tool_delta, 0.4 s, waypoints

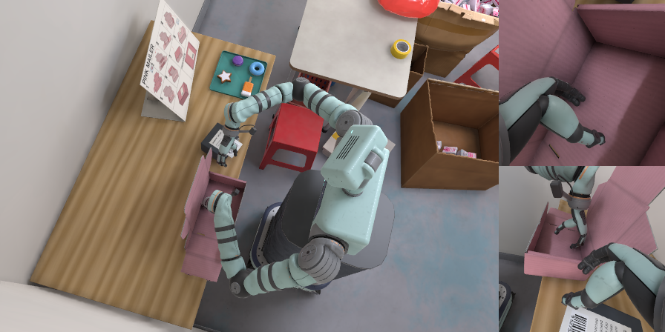R 46 1471 576, 25 94 -24, -68 -2 -74, 46, tips 12 10 105, 16 69 106, 4 69 105. L -3 1553 391, 32 93 -20, 78 -37 -50, 58, tips 13 -3 105, 17 -72 105, 3 -74 105. Base. Camera 2380, 8 93 35, 100 -8 0

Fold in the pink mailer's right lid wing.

R473482488489521524501t500499500i500501500m500501500 L500499511498500500510t501499500i502486499m501493501 B500500500
